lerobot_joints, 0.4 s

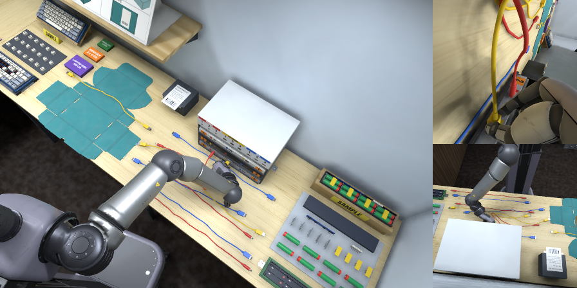R joints 86 10 -41 74 -49 80 -24, 545 -353 30, 74 -17 -65, 21 98 -1, 2, tips 15 29 104, 14 49 105, 6 38 53, -9 36 47. Torso joints 833. Base. Camera 81 -431 1130, 44 12 -89, 36 -93 5
{"j1.pos": 86.3, "j2.pos": 9.9, "j3.pos": -40.7, "j4.pos": 74.0, "j5.pos": -49.5, "j6.pos": 80.2, "j7.pos": -23.6, "grip.pos": 2, "thumb_x.pos": 14.7, "thumb_y.pos": 29.3, "thumb_z.pos": 104.0, "index_x.pos": 13.6, "index_y.pos": 49.4, "index_z.pos": 105.2, "middle_x.pos": 5.6, "middle_y.pos": 37.9, "middle_z.pos": 52.7, "ring_x.pos": -8.6, "ring_y.pos": 36.4, "ring_z.pos": 46.7, "t1.pos": 833.1, "forward.pos": 0.0, "left.pos": 0.0, "turn_left.pos": 0.0}

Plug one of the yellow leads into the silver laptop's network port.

{"j1.pos": 84.9, "j2.pos": 11.2, "j3.pos": -40.8, "j4.pos": 69.2, "j5.pos": -50.0, "j6.pos": 79.7, "j7.pos": -21.9, "grip.pos": 0, "thumb_x.pos": 17.2, "thumb_y.pos": 61.4, "thumb_z.pos": 86.9, "index_x.pos": 20.2, "index_y.pos": 18.3, "index_z.pos": 87.0, "middle_x.pos": 5.5, "middle_y.pos": 37.9, "middle_z.pos": 52.6, "ring_x.pos": -8.6, "ring_y.pos": 36.4, "ring_z.pos": 46.7, "t1.pos": 833.1, "forward.pos": 0.1, "left.pos": 0.0, "turn_left.pos": 0.0}
